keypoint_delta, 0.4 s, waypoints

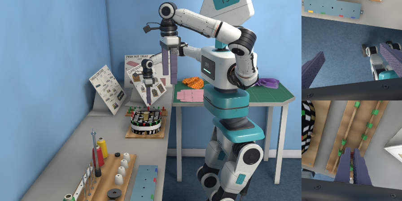R -42 699 1946, 0 100 0, -12 0 99, 7. L 63 327 1197, 0 100 0, -18 0 98, 128. Base. Camera 790, -1 34 94, 100 4 0

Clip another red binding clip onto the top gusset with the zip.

R522460412507500509492500490 L500500500 B500500500
